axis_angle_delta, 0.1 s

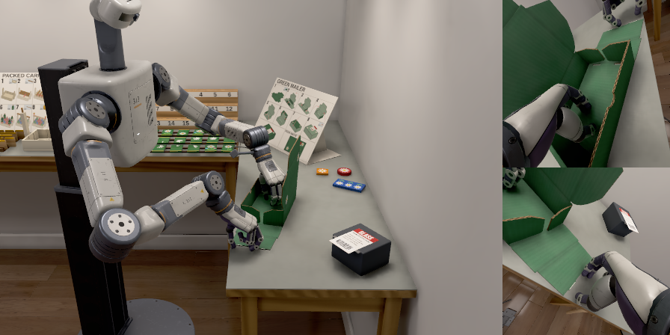R 459 -129 816, -5 -1 -100, 98 18 -5, 37, tips 15 20 124, 22 70 125, 7 74 125, -10 40 67, -21 39 60. L 489 165 817, 1 6 -100, -71 70 4, 30, tips 15 -24 124, 23 -68 124, 7 -69 125, -10 -40 66, -22 -39 60. Base. Camera 736 -1294 1594, -19 89 -40, 98 21 0

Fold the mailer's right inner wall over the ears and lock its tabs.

right position: 0.4 0.5 0.4; rotation: 0.99 0.12 0.00 11.5; gripper: 4.1; thumb: 0.0 0.0 0.0; index: 0.4 0.9 0.1; middle: 0.0 0.0 0.0; ring: 0.0 -0.1 -0.1; little: 0.0 0.0 0.0
left position: 0.0 0.2 -1.7; rotation: 0.72 0.69 0.09 1.8; gripper: 4.4; thumb: 0.0 -0.1 0.0; index: 0.4 -2.7 0.2; middle: -0.1 0.0 0.1; ring: 0.0 0.1 -0.1; little: 0.0 0.0 0.0
base: 0.0 0.0 0.0
